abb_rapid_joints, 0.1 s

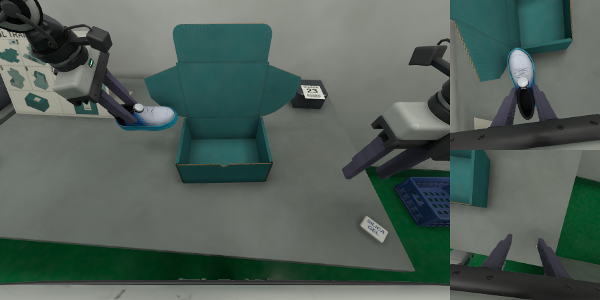R joints 133 73 -116 133 -76 90 58, 334 -290 176, 9 0 -100, 0 -100 0, 60. L joints 96 58 -83 106 -90 84 -38, 513 248 184, 28 -15 -95, -96 -8 -28, 36. Torso joints 322. Base. Head 0 52. Camera 146 0 484, 62 0 -78, 0 -100 0
T_ROB_R: MoveAbsJ [132.7,73.3,-116.5,133.3,-76.0,90.1,57.7], vmax, fine, tool0;
T_ROB_R: g_MoveTo 60.5;
T_ROB_L: MoveAbsJ [96.1,58.0,-82.6,105.7,-90.0,83.7,-38.4], vmax, fine, tool0;
T_ROB_L: g_MoveTo 36.4;
Set_torso [321.8];
Set_base [0.0,0.0,0.0];
Set_head [0.1,51.6];

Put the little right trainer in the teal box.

T_ROB_R: MoveAbsJ [132.7,73.4,-116.5,133.3,-76.1,90.1,57.6], vmax, fine, tool0;
T_ROB_L: MoveAbsJ [95.9,49.1,-82.2,105.0,-91.3,83.5,-34.3], vmax, fine, tool0;
T_ROB_L: g_MoveTo 30.8;
Set_base [-0.1,0.0,0.0];
